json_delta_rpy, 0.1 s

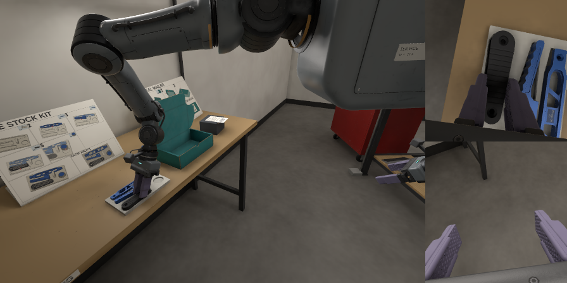R 210 -307 11, 65 35 -67, 57 -81 13, 94. L 128 620 29, -38 26 -89, 56 83 0, 25. Base. Camera -427 342 509, 89 2 -46, 0 -100 -4

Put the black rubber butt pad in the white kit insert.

{"left": {"grip": 0.43}}
